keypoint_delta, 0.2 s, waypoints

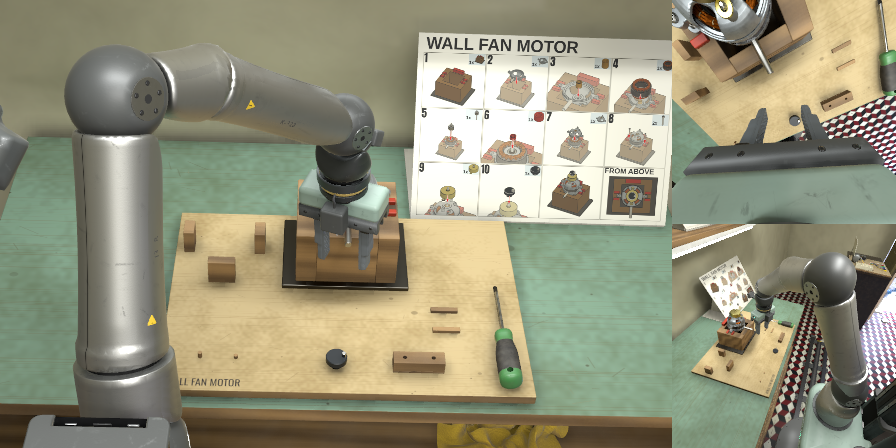R 54 1037 1134, 5 100 3, 93 -3 -37, 48. Base. Camera 1191, 3 65 76, 100 -4 0

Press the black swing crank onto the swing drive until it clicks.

R502530472493499487499501505 B500500500
